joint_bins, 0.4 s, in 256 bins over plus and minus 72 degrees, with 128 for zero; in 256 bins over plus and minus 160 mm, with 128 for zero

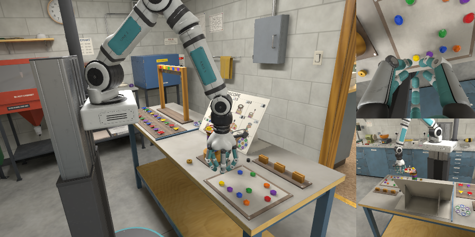R joints 32 40 116 1 23 112, 448 -235 84, 0 1 -100, -82 -58 -1, 36, tips 0 -26 147, 25 -8 147, 15 21 147, -15 21 147, -24 -8 147. Torso joints 806. Base. Camera 121 -896 535, 23 92 -32, 96 -26 -6

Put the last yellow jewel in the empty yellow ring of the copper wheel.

128 131 127 128 126 128 59 128 128 128 128 128 128 128 128 128 128 128 128 128 128 128 128 128 128 128
